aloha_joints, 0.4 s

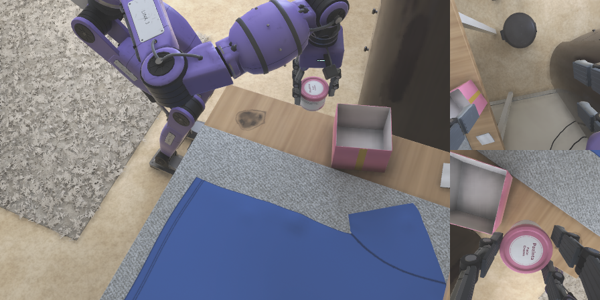R joints 91 75 -42 102 89 -104 -63, 593 -244 183, -1 0 -100, -93 -36 1, 66. L joints 139 59 -81 88 -70 98 -119, 614 53 328, 0 0 -100, 0 100 0, 128. Torso joints 333. Camera 796 -1045 1141, -28 49 -83, 91 42 -6
[2.421, 1.024, -1.407, 1.539, -1.223, 1.709, -2.074, 1.00, 1.594, 1.306, -0.726, 1.788, 1.557, -1.813, -1.094, 0.52, 0.333]

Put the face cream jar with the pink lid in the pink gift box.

[2.421, 1.024, -1.406, 1.539, -1.222, 1.710, -2.074, 1.00, 1.738, 1.154, -0.845, 1.444, 1.451, -1.792, -1.199, 0.39, 0.332]
